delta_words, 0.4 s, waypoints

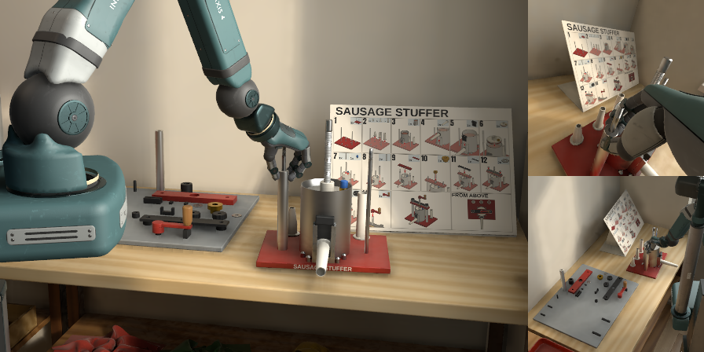R 43 365 1436, -8 90 43, 95 -6 30, 14, tips 16 32 124, 24 62 125, 6 60 125. Base. Camera 1391, 0 25 97, 100 -1 0

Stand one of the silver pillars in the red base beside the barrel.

R up 1 tipleft 1 open 10t500494500i500506500m500506500 B500500500
